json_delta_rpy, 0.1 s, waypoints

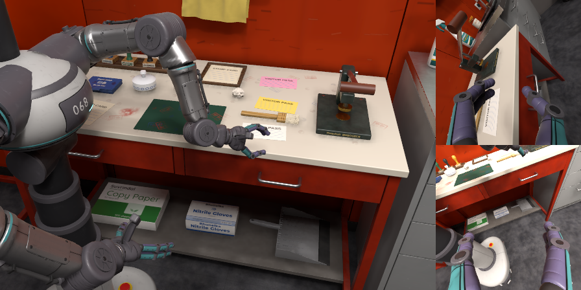R 302 -164 186, 14 85 -51, 96 -25 -14, 83, tips 0 -50 96, 8 49 97, -8 49 97. L 475 168 200, 76 51 -39, 1 -62 -78, 34, tips 0 23 96, 8 -22 97, -8 -22 97. Camera 542 -629 757, -18 79 -58, 98 22 0

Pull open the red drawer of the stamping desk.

{"right": {"position": {"x": 0.4, "y": 0.4, "z": -26.4}, "rotation": {"roll": 0.0, "pitch": -0.1, "yaw": 0.0}}, "left": {"position": {"x": -0.4, "y": 0.4, "z": -27.1}, "grip": 0.41, "thumb": {"thumb_x": 0.0, "thumb_y": 0.2, "thumb_z": 0.2}, "index": {"index_x": 0.0, "index_y": 0.1, "index_z": 0.3}, "middle": {"middle_x": 0.0, "middle_y": 0.1, "middle_z": 0.3}}}
